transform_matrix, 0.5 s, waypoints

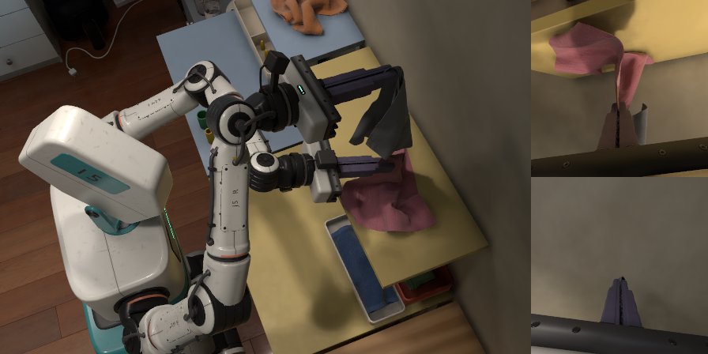R 577 -122 784, 97 7 -21, 7 -100 0, 2. L 612 -123 476, 95 -18 -27, 18 98 -1, 2. Base. Camera 267 -600 1515, 9 46 -88, 93 -35 -9
right matrix: 0.212 0.068 0.975 0.577 0.012 -0.998 0.067 -0.122 0.977 -0.003 -0.212 0.784; gripper: 0.002
left matrix: -0.268 0.180 0.946 0.612 0.043 0.984 -0.175 -0.123 -0.962 -0.006 -0.272 0.476; gripper: 0.002
base: 0.000 0.000 0.000

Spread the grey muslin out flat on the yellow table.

right matrix: 0.203 0.067 0.977 0.577 0.011 -0.998 0.066 -0.122 0.979 -0.002 -0.203 0.786; gripper: 0.000
left matrix: -0.275 0.181 0.944 0.612 0.046 0.984 -0.175 -0.123 -0.960 -0.005 -0.278 0.471; gripper: 0.000
